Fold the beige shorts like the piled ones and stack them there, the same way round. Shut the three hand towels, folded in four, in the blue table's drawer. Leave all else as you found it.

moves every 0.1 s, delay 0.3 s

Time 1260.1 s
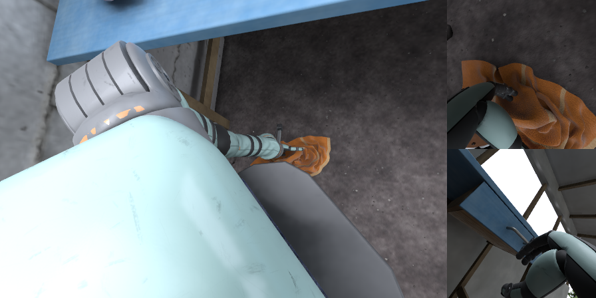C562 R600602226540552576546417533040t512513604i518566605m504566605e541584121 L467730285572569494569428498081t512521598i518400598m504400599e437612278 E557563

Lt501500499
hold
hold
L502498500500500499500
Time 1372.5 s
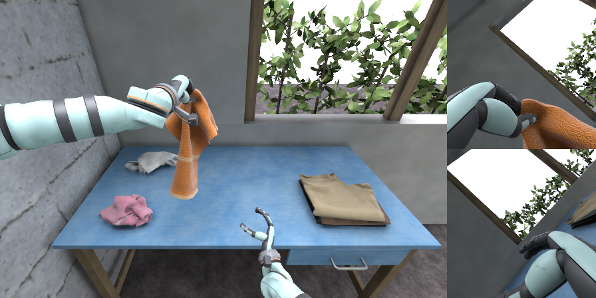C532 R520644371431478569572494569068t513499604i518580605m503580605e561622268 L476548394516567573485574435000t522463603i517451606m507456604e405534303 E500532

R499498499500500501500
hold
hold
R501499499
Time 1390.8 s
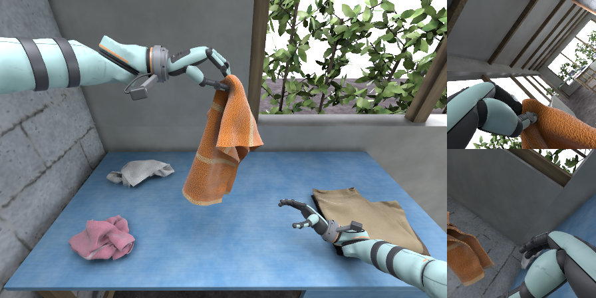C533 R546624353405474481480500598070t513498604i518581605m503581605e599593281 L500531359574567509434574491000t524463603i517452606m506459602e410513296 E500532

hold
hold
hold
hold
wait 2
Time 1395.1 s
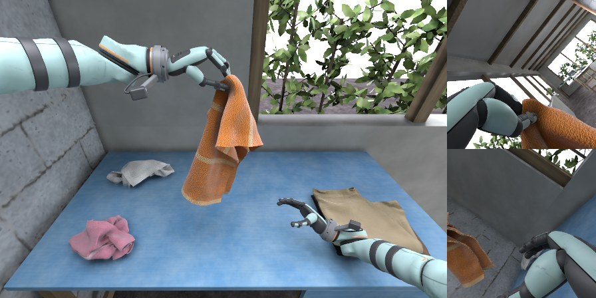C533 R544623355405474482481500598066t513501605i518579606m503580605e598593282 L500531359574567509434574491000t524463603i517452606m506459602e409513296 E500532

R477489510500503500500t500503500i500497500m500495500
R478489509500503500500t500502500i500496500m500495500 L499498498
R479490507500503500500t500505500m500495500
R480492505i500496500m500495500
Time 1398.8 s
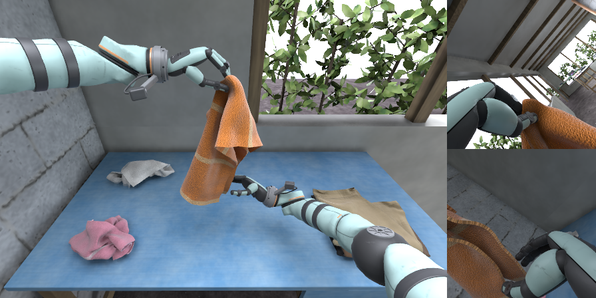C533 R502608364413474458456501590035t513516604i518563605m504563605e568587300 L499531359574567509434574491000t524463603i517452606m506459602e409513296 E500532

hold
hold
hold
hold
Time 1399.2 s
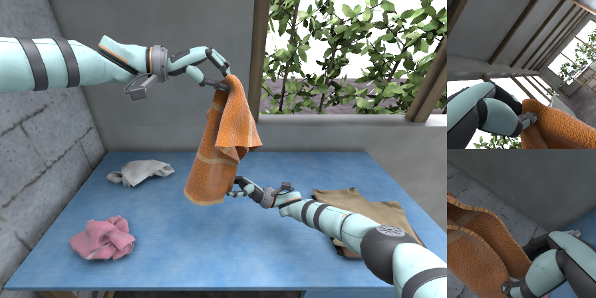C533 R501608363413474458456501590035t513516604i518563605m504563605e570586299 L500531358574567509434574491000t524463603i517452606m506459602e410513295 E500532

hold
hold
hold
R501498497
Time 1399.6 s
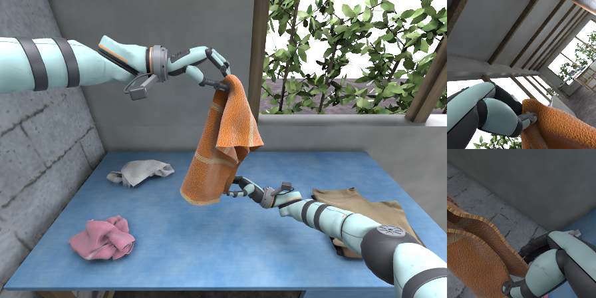C533 R501608363413474458456501590035t513516604i518563605m504563605e570586299 L499531358574567509434574491000t524463603i517452606m506459602e410513295 E500532

hold
hold
hold
hold
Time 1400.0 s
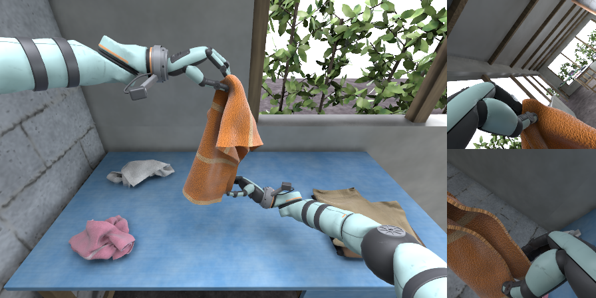C533 R501608363413474458456501590035t513516604i518563605m504563605e571586299 L499531358574567509434574491000t524463603i517452606m506459602e410513295 E500532

Rt500502500i500498500m500498500
Rt500505500i500495500m500496500
Rm500496500
Ri500498500m500499500
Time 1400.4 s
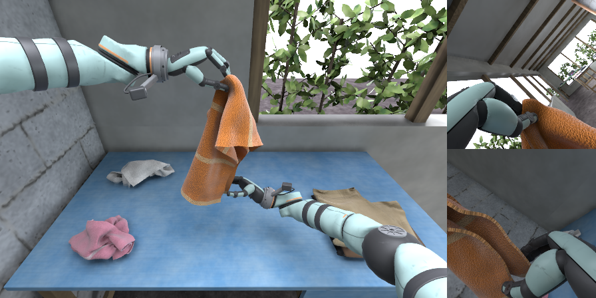C533 R501608363413474458456501590035t513516604i518563605m504563605e571586299 L499531358574567509434574491000t524463603i517452606m506459602e410513295 E500532

Rt501516496i500490498m500495499
Rt500503500i500498500m500499500
Rt501513497i500491498m500495499
Rt499497502i500500501m500498501
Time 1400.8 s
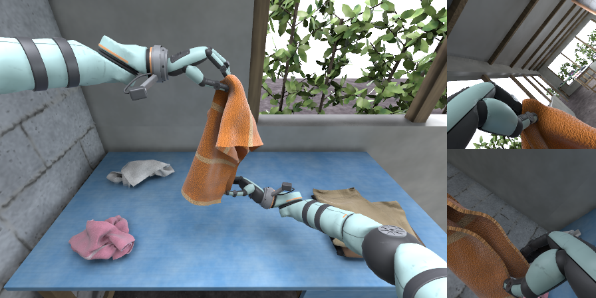C533 R501608363413474458456501590026t513520604i518559605m504560605e571586299 L499531358574567509434574491000t524463603i517452606m506459602e410513295 E500532

Rt499498501m500497501
Rt500508498i500495499m500497500
Rt503526488i499482493m500490496
Rt505538477i499474487m500486493
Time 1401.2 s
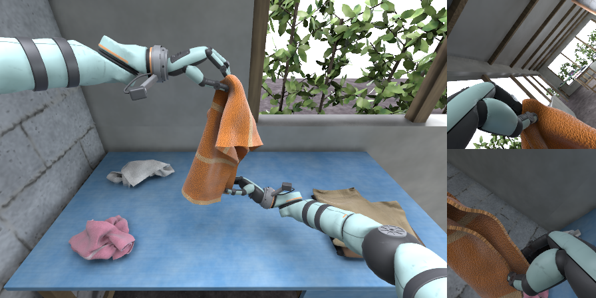C533 R501608363413474458456501590012t514529603i518552604m504556605e571586299 L499531358574567509434574491000t524463603i517452606m506459602e410513295 E500532

Rt505530481
Rm500491496
Rt505529481i499479489
Ri499478488m501490496
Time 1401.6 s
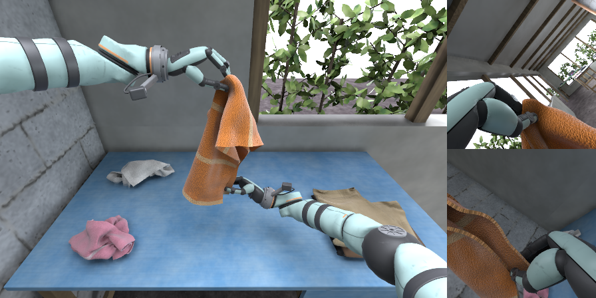C533 R501608363413474458456501590000t513536601i517547603m503549603e571586299 L499531358574567509434574491000t524463603i517452606m506459602e410513295 E500532

Rt505530480i499477488
Rm501490496
Ri498476488
Rt505531479i498476487m501489495
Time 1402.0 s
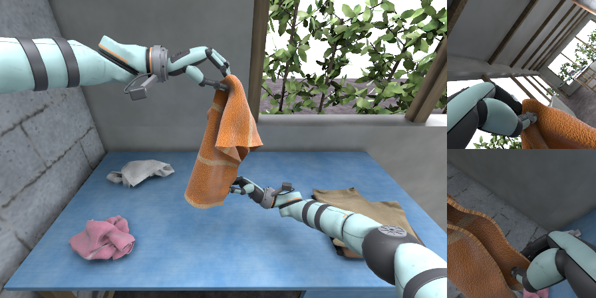C533 R501608363413474458456501590000t514537601i518548603m503548603e571586299 L499531358574567509434574491000t524463603i517452606m506459602e410513295 E500532

hold
Rt505532479i498475487m501489495
hold
hold
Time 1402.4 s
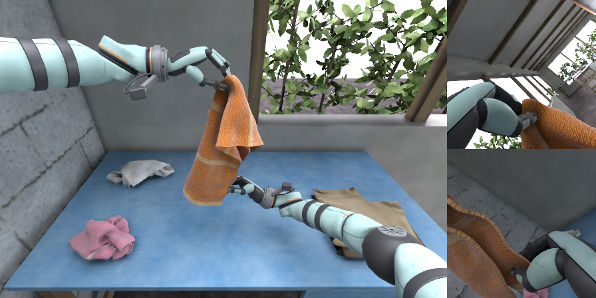C533 R501608363413474458456501590000t514536602i518547604m503547603e571586299 L499531358574567509434574491000t524463603i517452606m506459602e410513295 E500532

Rt505534478i498475486m501489494
hold
hold
Rt505534477i498474485m499488494
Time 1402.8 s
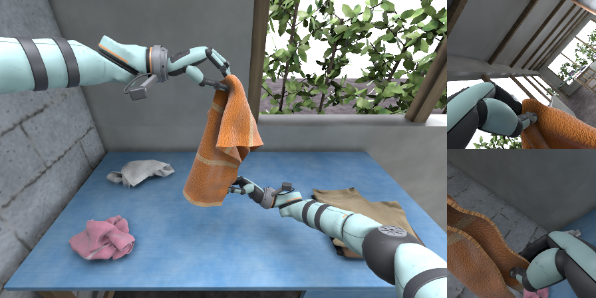C533 R501608363413474458456501590000t514536602i518547605m503547604e571586299 L499531358574567509434574491000t524463603i517452606m506459602e410513295 E500532

R501498498501500500500 L499499498
R505497499502501499500 L496500499500498500500
R509497499503503497500 L492501500500496500500
R515496498506506494500 L488503501500493500500
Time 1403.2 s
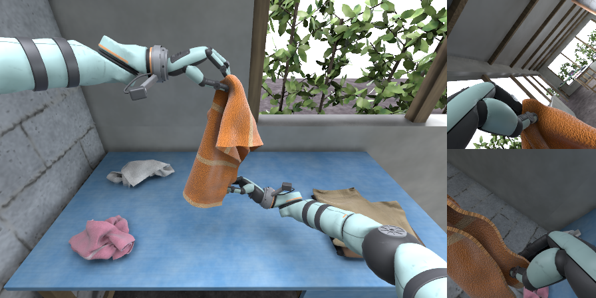C533 R501608363413474458456501590000t514536603i518547605m506547604e571586299 L499531358574567509434574491000t524463603i517452606m506459602e410513295 E500532

R520494498507508493500 L485505501500491500500
R521493498508508493500 L483505501500490501500
R520493498508508492500 L483506501500490501500
R519492499508508492500 L484508502500490500500
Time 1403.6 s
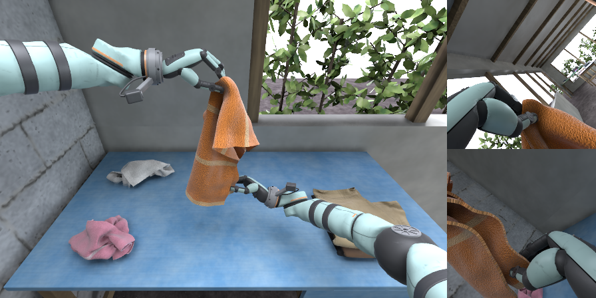C533 R506607363409483462462497593000t515536603i518547605m507546604e582584297 L495533360573567515435574486000t524463603i517452606m506459602e404514293 E500532

R518491499508508493500 L484508502500490500500
R517491499508508493500 L484508502500491500500
R516490499508508493500 L485509501500491500500
R515489499508508493500 L486509501500490500500
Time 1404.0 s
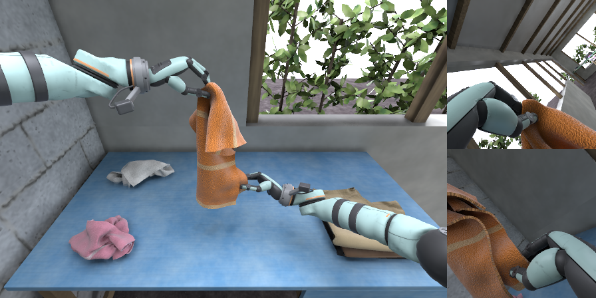C533 R514605363404498473474490596000t515536603i518547605m507546604e594580293 L488537362569567526437574476000t524463603i517452606m506459602e397516289 E500532

R514490499508508493500 L486510501500490500500
R511490498508508493500 L486510501500490500500
R510489499508508493500 L487510501500490500500
R508489499508508492500 L488511501500491500500
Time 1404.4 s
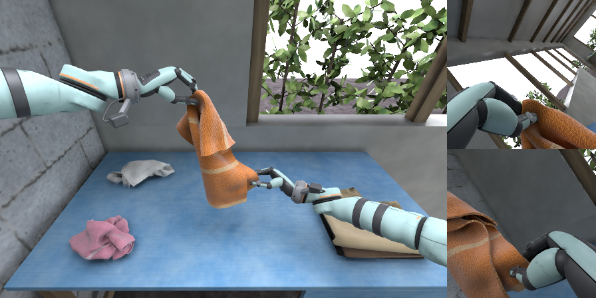C533 R521602364402511486484481597000t515536602i518547605m507547604e603578287 L481542363565567536442574467000t524463603i517452606m506459602e390521286 E500532

R506489499508508493500 L488511501500491500500
R505488499508508493500 L488511501500493499500
R504487498508509493500 L488512500500495499500
R503486498508509493500 L488514500499495499500
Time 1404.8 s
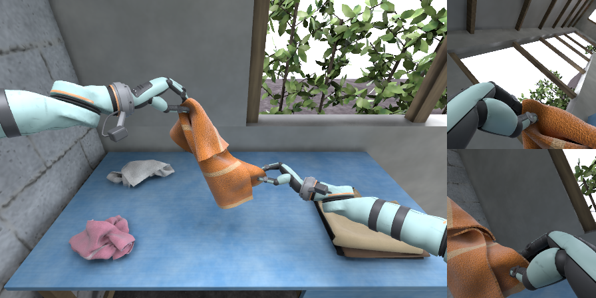C533 R525598364403524501494470595000t515537602i518547605m507547604e608578282 L475547365559567545447574458000t524463603i517452606m506459602e384530285 E500532

R503485499508508493500 L487515500499495498500
R503483499508508493500 L487515501499495498500
R502482499508508493500 L488516501499495498500
R502481499508508493500 L489517500499495499500
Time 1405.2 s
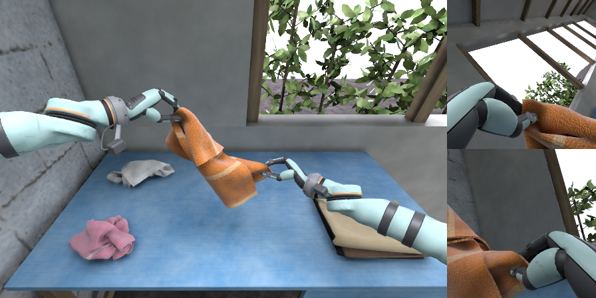C533 R527593365408534517502459591000t515537602i518547605m507547604e611581278 L470553366555567550452574453000t524463603i517452606m506459602e380541283 E500532

R503481499508509493500 L489517500499495499500
R502479498508509493500 L489517500499496498500
R501479498508508493500 L490518500499496498500
R501478499508508493500 L491519500499495499500
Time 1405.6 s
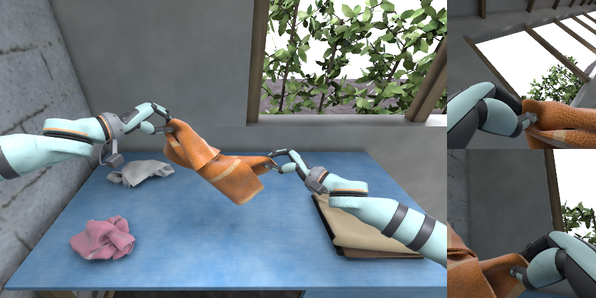C533 R529586365415541533508448585000t515537602i518547605m507547604e611584275 L464561367553567552458574448000t523463603i517452606m506459602e377551281 E500532

R501478499508509493500e498499503 L492519500499495499500
R501478499508509493500e497498505 L493520501500495498500
R501477499508508492500e495500506 L495520501500495498500
R500477499508508492500e495500507 L496520500499495499500
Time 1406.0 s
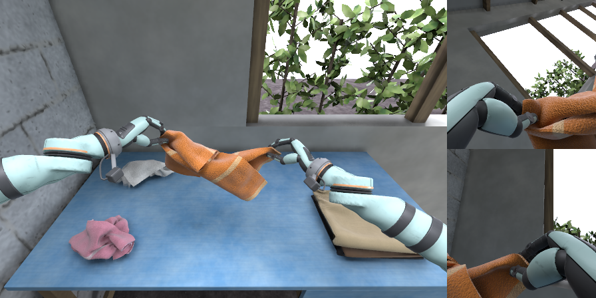C533 R530577366426546549512437577000t515537602i518547605m507547604e610585275 L460570368551567555463574444000t523463603i517452606m506459602e376562279 E500532

R499477499508509493500e494498508 L498520500499495499500
R498476498508509493500e492498509 L500521501499496499500
R497476498508508493500e491497511 L502521501499498499500
R494476499508508493500 L506522500498499499500
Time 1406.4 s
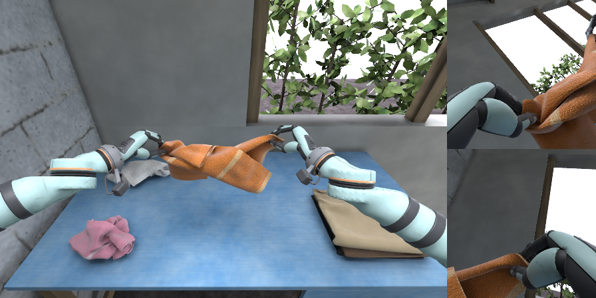C533 R530569366437548561513428569000t515537602i518547605m507547604e609585277 L458578368549566557468574441000t523463603i517452606m506459603e377571277 E500532

R491474499508509492500 L509522501498499499500
R488473499508509492500 L511522501
R486472499508508493500 L514524501498499500500
R484471498508508493500 L516525501498499499500
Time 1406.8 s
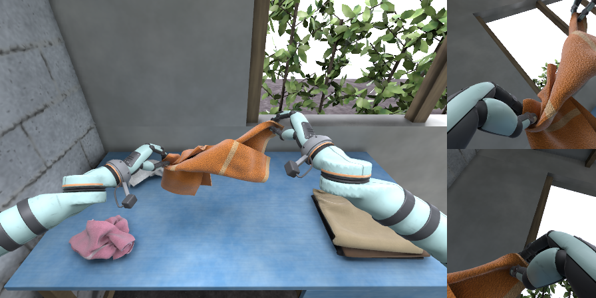C533 R529559367451546574512420558000t515537602i518547605m507547604e606583282 L459589369548567557472573438000t523463603i517452606m506459603e380581277 E500532

R483471498508509493500e476489521 L518525501498499499500
R482469499509509493500 L521526500
R482469499509508493500 L521526501499499500500
R487475498506506494500 L516522500
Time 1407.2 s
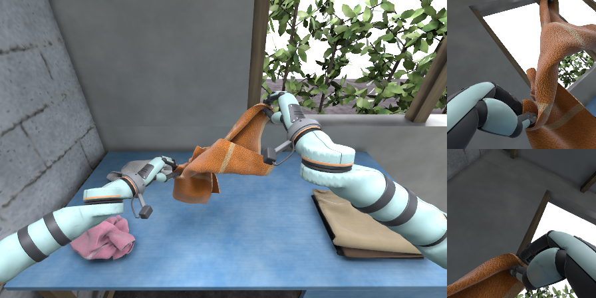C533 R522546367469541586508411546000t515537602i518547605m507547605e594580293 L466601370548567556474572436000t524463603i517451606m506459602e389593278 E500532

R492482498504504496500 L511515499499500501500t493470479m499503499
R497489497503502499500t504534477 L506508499499500501500t490475482
Lt489478484i499528484
R502496498
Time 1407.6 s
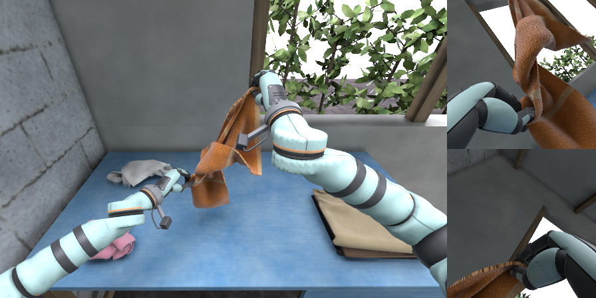C533 R516536368481535592504407536000t515537602i518547605m507547605e587577298 L473610371549568555476571434000t530455599i517453606m505465598e396601277 E500532

L499501499t489480486
Rm497487493
Lm500501500
Ri498473485
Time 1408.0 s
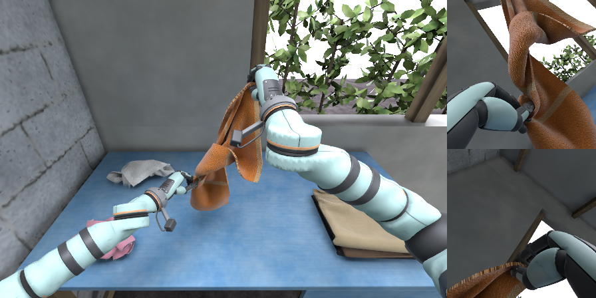C533 R515534368483533593503406534000t515537602i518547605m507547605e585576300 L475612371549568555475571434000t531451596i516455605m504466599e398602278 E500532

hold
Ri498473484 Lt490480486
Rt505535476m503487493 Lt488487492i500519490m500495502
Lt485508504i501501498m499484505
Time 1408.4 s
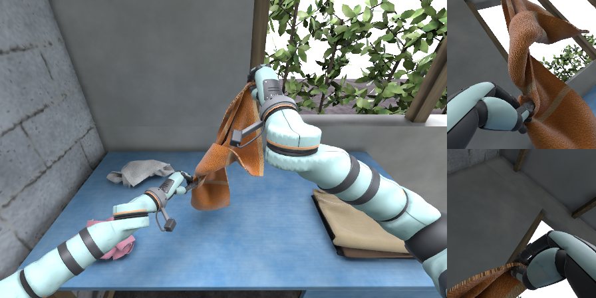C533 R515534368483533593503406534000t514537603i517546605m501546605e585576299 L475612371549568555475571434000t532450596i516456604m504467599e398602278 E500532

Rt505536476 Lt482529508i501484501m499477506
Ri498473484 Lt480534508i502480501
Lt477540508i502477502m500484502
Lt474541507i503479502
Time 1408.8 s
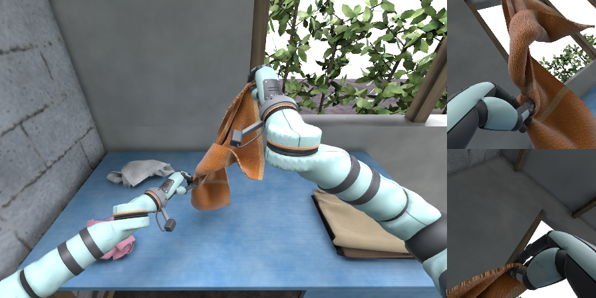C533 R515534368483533593503406534000t514536603i517546605m501545605e585576300 L475612371549568555475571434000t532451596i516457603m504458602e398602278 E500532

Lt473540503i503484500
Ri498472483 Lt486518500i501496500
Lt502496500i499504500
Rt505536475m504487492 Lt507487501i499507501
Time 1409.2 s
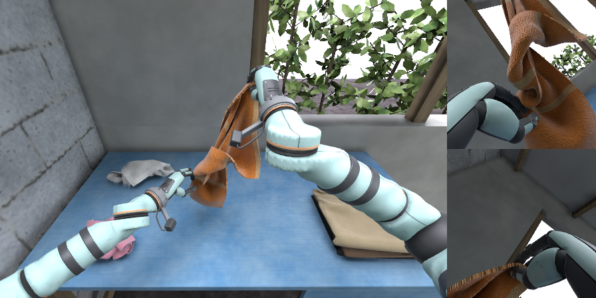C533 R515534368483533593503406534000t514537603i518546605m501545605e585576299 L475612371548569555475570433034t513484604i518435605m504439605e397602277 E500532

hold
Lt504494500i500503500
hold
Lt502502500i500498500m500497500
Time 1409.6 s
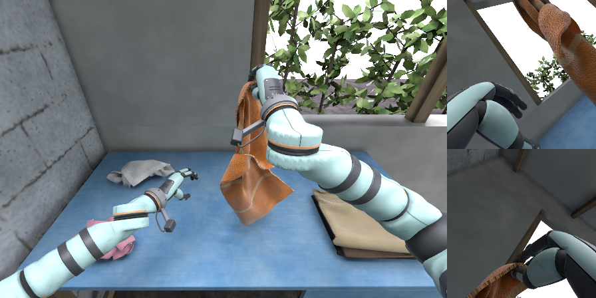C533 R515534368483533593503406534000t514537603i517546605m501545605e585576300 L475612371548568555475571434037t509487604i518436605m504438605e398602278 E500532

Lt501508500i500491500m500491500
Lt501514500i500486500m500486500
hold
hold
